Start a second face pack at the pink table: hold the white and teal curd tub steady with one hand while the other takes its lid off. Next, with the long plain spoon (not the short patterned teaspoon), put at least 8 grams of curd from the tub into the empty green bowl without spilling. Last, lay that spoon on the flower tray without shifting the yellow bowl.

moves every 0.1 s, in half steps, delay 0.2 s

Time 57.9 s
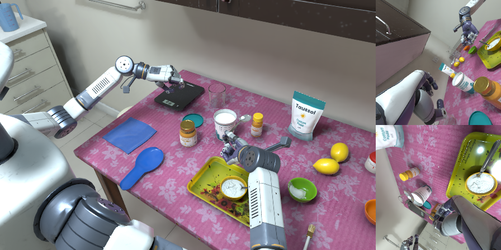C542 R517665420456490589508599514000t516541624i520554624m504551621r490540566l479539560e523660296 L479662479560579512423553536014t517474607i517432607m506457574r490460566l479461560e369666444

R456516560500504511500
R479512529
hold
R501500499
hold
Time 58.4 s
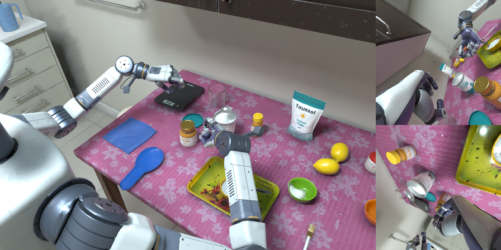C542 R506668437461486591498599515000t516541624i520554624m504551621r490540566l479539560e520666309 L479662479560579512423553536014t517474607i517432607m506457574r490460566l479461560e369666444

hold
hold
hold
hold
hold
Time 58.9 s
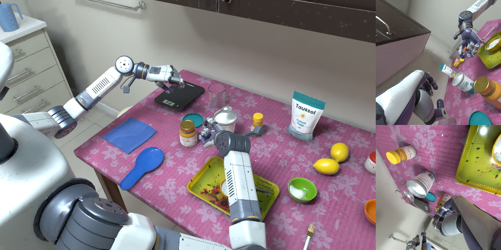C542 R506668437461486591498599515000t516541624i520554624m504551621r490540566l479539560e520666309 L479662479560579512423553536014t517474607i517432607m506457574r490460566l479461560e369666444

hold
hold
hold
hold
hold
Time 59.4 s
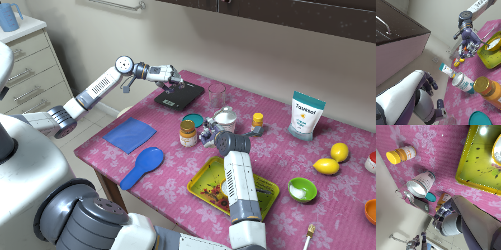C542 R506668436461486591498599515000t516541624i520554624m504551621r490540566l479539560e520666309 L479662479560579512423553536014t517474607i517432607m506457574r490460566l479461560e369666444

hold
hold
hold
hold
hold
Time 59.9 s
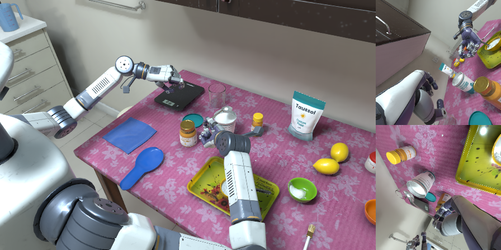C542 R506668436461486591498599515000t516541624i520554624m504551621r490540566l479539560e520666309 L479662479560579512423553536014t517474607i517432607m506457574r490460566l479461560e369666444

hold
R499504499486498509500
R499510499474496517500
R502516504470494521500
R506520511471494520500
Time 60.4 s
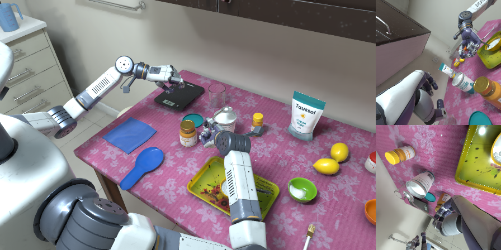C542 R506669436460490591494599509000t516541624i520554624m504551621r490540566l479539560e521664311 L479662478560579512423553536014t517474607i517432607m506457574r490460566l479461560e369666444

R511522518478496515500
R515524522485498511500
R514520521490500507500
R511514515493500505500
R506508508
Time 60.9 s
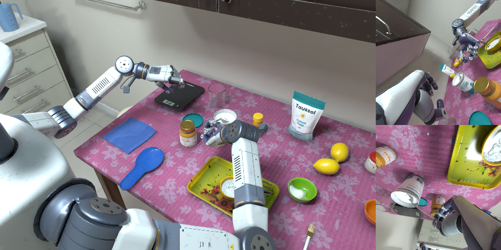C542 R508675440458502591480597488000t516541624i520554624m504551621r490540566l479539560e521663320 L479662479560579512423553536014t517474607i517432607m506457574r490460566l479461560e369666444

hold
hold
hold
hold
R499500499506502497500
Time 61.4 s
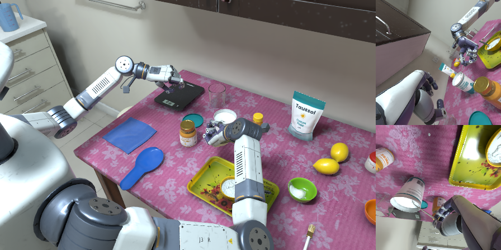C542 R509677442458504590479597486000t516541624i520554624m504551621r490540566l479539560e521663322 L479662479560579512423553536014t517474607i517432607m506457574r490460566l479461560e369666444

R491510486527500479500
R483524477552500461500
R482536472565500453500e467552415
R483540477566500452500t498503499m501499501
R491526486556500459500t498504498i500490496
